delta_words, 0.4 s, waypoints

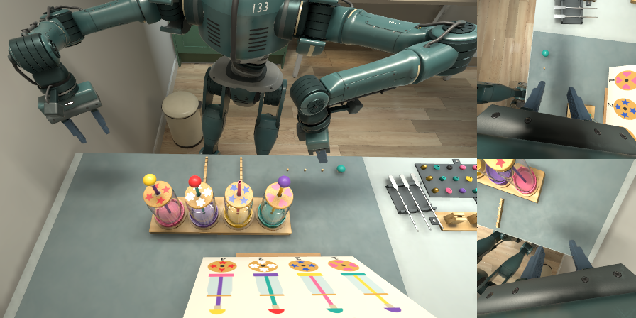R -363 492 386, 10 98 -15, -85 0 -52, 48. L 233 518 358, 42 91 0, -11 5 -99, 44. Base. Camera 726, 2 84 53, 100 -2 0

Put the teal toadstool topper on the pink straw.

R right 0 tipaway 0 L right 102 down 58 away 38 tipnear 2 ccw 17 tipright 4 open 3 B500500500
